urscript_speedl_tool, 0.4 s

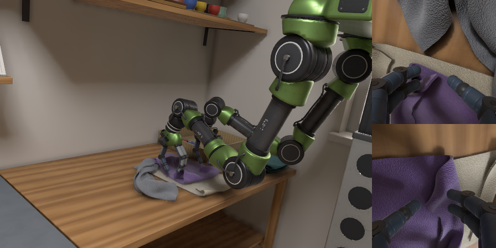R 147 473 1354, 21 96 -19, 70 -28 -66, 38, tips 0 -28 146, 12 27 147, -12 27 147. L 14 473 1220, 21 96 -19, -83 27 48, 37, tips 0 28 146, 12 -27 147, -12 -26 146. Base. Camera 533, 3 23 97, 99 -13 0

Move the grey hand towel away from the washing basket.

speedl(in_tool([0.024, 0.009, -0.076, 0.37, -0.01, 0.00]), a=5) # right
rq_move(165) # right
set_thumb([0.000, -0.005, 0.000]) # right
set_index([0.000, 0.004, 0.000]) # right
set_middle([0.000, 0.004, 0.000]) # right
speedl(in_tool([0.008, 0.005, -0.078, -0.36, -0.08, 0.00]), a=5) # left
rq_move(165) # left
set_thumb([0.000, 0.005, 0.000]) # left
set_index([0.000, -0.004, 0.000]) # left
set_middle([0.000, -0.004, 0.000]) # left
set_base([0.000, 0.000, 0.000])
